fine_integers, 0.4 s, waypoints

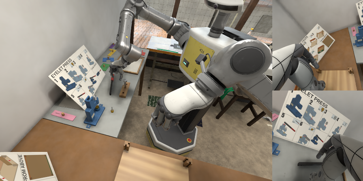R 603 -114 181, 1 1 -100, 69 -72 0, 26, tips 14 22 134, 16 80 135, 7 47 80, -11 43 71. L 547 392 388, 0 0 -100, -100 0 0, 22, tips 14 -24 134, 16 -78 135, 7 -47 80, -11 -43 72. Base. Camera 720 559 712, -27 -67 -69, -95 31 7
60348,-11436,18105,-29165,-11669,-207,2576,1382,2159,13399,1638,7994,13524,699,4715,7998,-1074,4331,7109,54652,39227,38797,22177,-22199,7,2201,1418,-2387,13416,1605,-7763,13514,690,-4653,7991,-1075,-4338,7154,0,0,0

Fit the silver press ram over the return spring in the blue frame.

53029,-16434,16589,-29187,-11637,12,2546,1362,2152,13398,1609,7911,13520,697,4714,7925,-1076,4325,7084,54653,39203,38808,22198,-22212,-14,2248,1436,-2374,13466,1551,-7736,13544,678,-4673,7956,-1074,-4338,7164,-2,-6,-2
